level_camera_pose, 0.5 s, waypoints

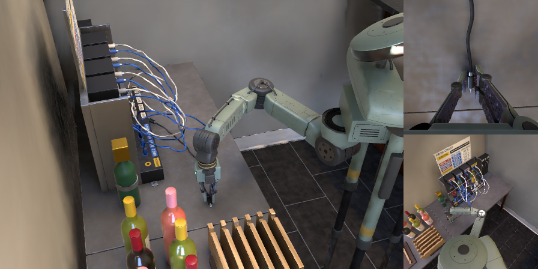R -6 1124 1061, 1 100 -4, 98 0 19, 14. Base. Camera 1924, -2 62 78, 100 3 0
R498781515501600496598500519014 B500500500

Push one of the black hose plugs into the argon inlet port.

R503756510501600496598500519000
